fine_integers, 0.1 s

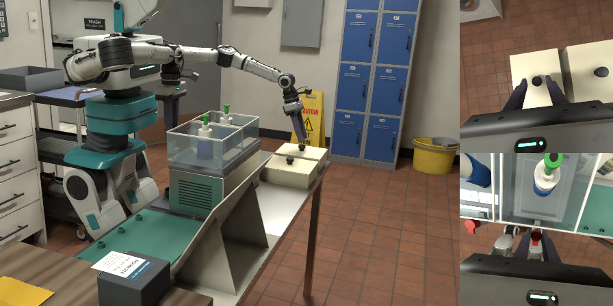R 304 -101 249, 1 0 -100, -2 -100 0, 27. L 635 481 118, 34 -1 -94, -2 -100 0, 50. Base. Camera 1041 -1440 687, -34 88 -32, 93 37 3
30416,-10132,24946,-31379,277,-98,2733,63493,48055,11826,30899,-313,5480,4986,0,0,0

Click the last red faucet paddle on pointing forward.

30516,-10134,24546,-31377,283,-90,2150,63495,48055,11835,30901,-337,5502,4986,-12,0,0
